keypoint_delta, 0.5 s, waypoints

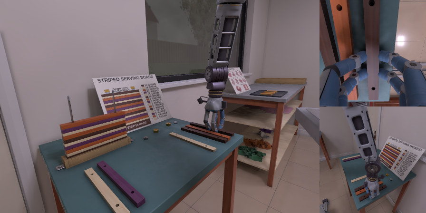R 244 276 693, 0 100 -1, 72 1 69, 16, tips 19 -15 146, 18 16 146, -18 16 146, -18 -16 146. Base. Camera 1132, -1 23 97, 100 4 0

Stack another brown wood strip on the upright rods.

R448428479513501508485501493t500521489i500470484m500470484r500530484 B500500500
